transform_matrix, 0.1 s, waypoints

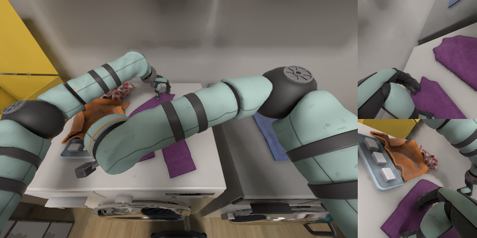R 429 137 123, 1 0 -100, 95 32 1, 50, tips 12 8 104, 18 70 105, 4 71 105. L 715 75 119, 0 0 -100, -79 61 0, 49, tips 13 -8 105, 18 -70 105, 4 -71 105. Base. Head 0 30. Camera 241 1 462, 68 0 -74, 0 -100 0
right matrix: -0.324 0.946 0.006 0.429 0.946 0.324 0.004 0.137 0.002 0.007 -1.000 0.123; gripper: 0.050; thumb: 0.012 0.008 0.104; index: 0.018 0.070 0.105; middle: 0.004 0.071 0.105
left matrix: -0.613 -0.790 0.001 0.715 -0.790 0.613 0.000 0.075 -0.001 -0.001 -1.000 0.119; gripper: 0.049; thumb: 0.013 -0.008 0.105; index: 0.018 -0.070 0.105; middle: 0.004 -0.071 0.105
base: 0.000 0.000 0.000
head: -0.001 0.522

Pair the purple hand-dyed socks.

right matrix: -0.333 0.943 -0.001 0.430 0.943 0.333 0.000 0.137 0.001 -0.001 -1.000 0.119; middle: 0.004 0.071 0.106
left matrix: -0.613 -0.790 0.001 0.716 -0.790 0.613 0.000 0.075 0.000 -0.001 -1.000 0.114; gripper: 0.050; index: 0.018 -0.071 0.105
head: -0.007 0.521
